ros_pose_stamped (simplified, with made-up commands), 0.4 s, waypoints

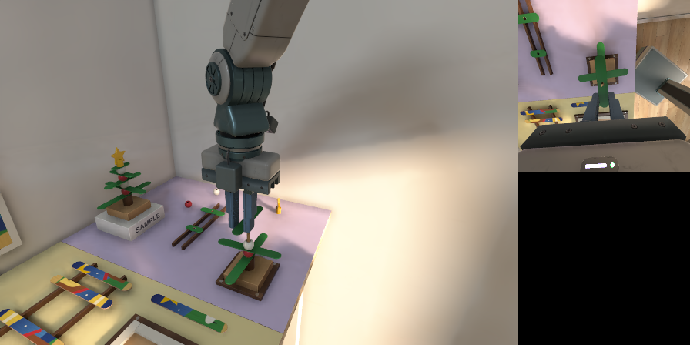R 516 126 138, 0 1 -100, -79 -61 -1, 17. Camera 167 274 392, 81 -42 -40, -46 -89 1
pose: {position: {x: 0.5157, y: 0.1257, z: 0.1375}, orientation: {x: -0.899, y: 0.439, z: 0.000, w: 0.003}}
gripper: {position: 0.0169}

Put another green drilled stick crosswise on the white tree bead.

pose: {position: {x: 0.5157, y: 0.1259, z: 0.0992}, orientation: {x: -0.899, y: 0.439, z: 0.001, w: 0.003}}
gripper: {position: 0.0004}
